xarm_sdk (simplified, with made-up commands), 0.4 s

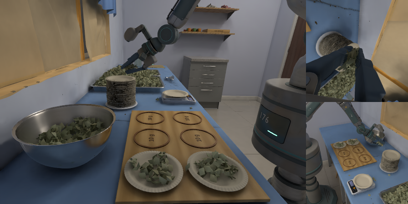R 702 -281 222, 74 -31 -59, 54 -24 80, 12. Base. Camera 617 531 342, -6 -94 -33, -100 5 3
arm.set_servo_cartesian([702.4, -281.3, 221.7, 126.4, -0.4, 67.1])
arm.set_gripper_position(116)
base.move(0.0, 0.0, 0.0)

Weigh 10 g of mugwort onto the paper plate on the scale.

arm.set_servo_cartesian([631.2, -359.9, 222.0, 126.5, -0.1, 58.8])
arm.set_gripper_position(115)
base.move(0.1, -0.2, 0.0)
